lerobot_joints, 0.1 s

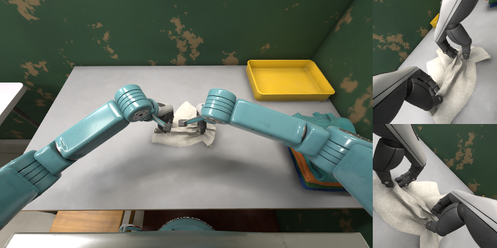R joints 58 23 -71 107 27 -91 69, 472 -55 32, -15 0 -99, 99 4 -14, 13, tips 15 32 124, 21 61 125, 4 61 125. L joints 45 25 -53 109 30 -84 39, 471 73 32, -15 0 -99, -92 35 14, 6, tips 16 -38 123, 21 -58 125, 4 -59 124. Torso joints 270. Base. Head 0 56. Camera 154 0 532, 56 0 -83, 0 -100 0
{"right_j1.pos": 57.9, "right_j2.pos": 23.2, "right_j3.pos": -70.8, "right_j4.pos": 107.3, "right_j5.pos": 27.1, "right_j6.pos": -90.5, "right_j7.pos": 69.4, "right_grip.pos": 14, "right_thumb_x.pos": 15.2, "right_thumb_y.pos": 32.4, "right_thumb_z.pos": 124.4, "right_index_x.pos": 21.4, "right_index_y.pos": 60.7, "right_index_z.pos": 125.2, "right_middle_x.pos": 3.8, "right_middle_y.pos": 60.8, "right_middle_z.pos": 125.0, "left_j1.pos": 44.9, "left_j2.pos": 25.2, "left_j3.pos": -52.8, "left_j4.pos": 109.4, "left_j5.pos": 29.6, "left_j6.pos": -84.2, "left_j7.pos": 38.6, "left_grip.pos": 6, "left_thumb_x.pos": 15.8, "left_thumb_y.pos": -37.8, "left_thumb_z.pos": 123.2, "left_index_x.pos": 21.3, "left_index_y.pos": -57.8, "left_index_z.pos": 124.6, "left_middle_x.pos": 3.9, "left_middle_y.pos": -59.4, "left_middle_z.pos": 124.5, "t1.pos": 269.8, "forward.pos": 0.0, "left.pos": 0.0, "turn_left.pos": 0.0, "pan.pos": 0.0, "tilt.pos": 56.1}

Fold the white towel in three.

{"right_j1.pos": 57.9, "right_j2.pos": 23.2, "right_j3.pos": -70.8, "right_j4.pos": 107.3, "right_j5.pos": 27.1, "right_j6.pos": -90.5, "right_j7.pos": 69.4, "right_grip.pos": 15, "right_thumb_x.pos": 15.2, "right_thumb_y.pos": 31.2, "right_thumb_z.pos": 124.4, "right_index_x.pos": 21.3, "right_index_y.pos": 62.2, "right_index_z.pos": 125.5, "right_middle_x.pos": 3.8, "right_middle_y.pos": 62.6, "right_middle_z.pos": 125.0, "left_j1.pos": 44.9, "left_j2.pos": 25.2, "left_j3.pos": -52.8, "left_j4.pos": 109.4, "left_j5.pos": 29.6, "left_j6.pos": -84.2, "left_j7.pos": 38.6, "left_grip.pos": 15, "left_thumb_x.pos": 15.0, "left_thumb_y.pos": -31.1, "left_thumb_z.pos": 124.8, "left_index_x.pos": 21.3, "left_index_y.pos": -61.8, "left_index_z.pos": 125.7, "left_middle_x.pos": 4.0, "left_middle_y.pos": -61.8, "left_middle_z.pos": 125.6, "t1.pos": 269.8, "forward.pos": 0.1, "left.pos": 0.0, "turn_left.pos": 0.0, "pan.pos": 0.0, "tilt.pos": 56.1}
